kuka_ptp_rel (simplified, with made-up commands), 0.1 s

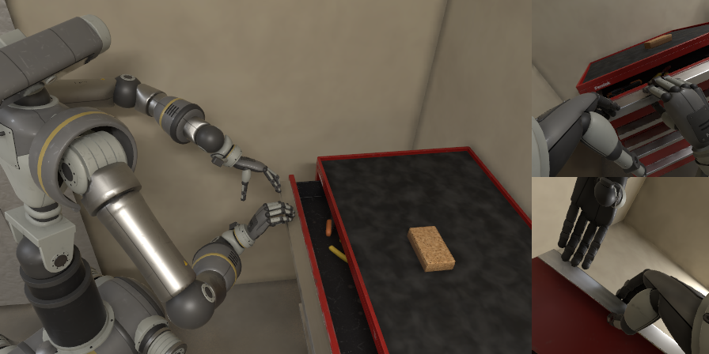R joints 4 52 -34 105 -89 -89 117, 492 -402 921, 79 -61 -10, 9 -5 99, 15, tips 13 23 104, 18 50 105, 3 51 105, -10 50 102, -23 49 92. L joints 90 -4 -99 85 -136 39 -106, 502 -299 928, -15 -39 -91, -75 65 -16, 81, tips 13 11 103, 18 -89 104, 3 -86 106, -11 -87 103, -24 -88 86. Torso joints 230. Camera -213 -893 1715, 61 49 -62, 62 -78 0

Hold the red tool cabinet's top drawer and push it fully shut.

R: PTP_REL {A1 1.38, A2 -0.06, A3 0.25, A4 -2.10, A5 0.61, A6 1.39, A7 1.21}
R: GRIP(0.0)
L: PTP_REL {A1 -1.23, A2 -2.19, A3 1.67, A4 -4.71, A5 2.30, A6 -0.45, A7 -4.65}
